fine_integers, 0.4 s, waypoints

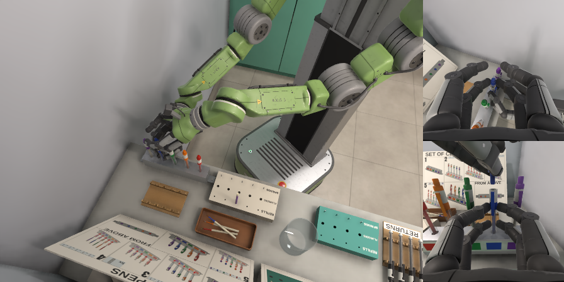R 637 -74 85, 82 58 -1, 58 -82 0, 7, tips 19 -11 146, 18 12 146, -18 11 147, -18 -11 146. L 644 -73 180, 68 -49 -55, -57 -82 2, 20, tips 18 19 147, 18 -17 147, -18 -11 149, -18 12 149. Base. Camera 745 354 833, -29 -42 -86, -80 59 -2
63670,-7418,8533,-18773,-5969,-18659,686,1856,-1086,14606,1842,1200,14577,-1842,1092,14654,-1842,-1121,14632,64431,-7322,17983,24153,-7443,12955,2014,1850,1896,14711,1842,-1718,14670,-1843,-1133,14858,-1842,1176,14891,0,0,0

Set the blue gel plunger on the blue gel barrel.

63689,-7410,8499,-18775,-5973,-18659,15,1756,714,13706,1942,-1201,13376,-1742,-865,13758,-1742,810,13733,64541,-7357,17584,24159,-7449,12952,2007,1850,1921,14717,1842,-1750,14649,-1842,584,14097,-1842,-630,14087,0,2,-1
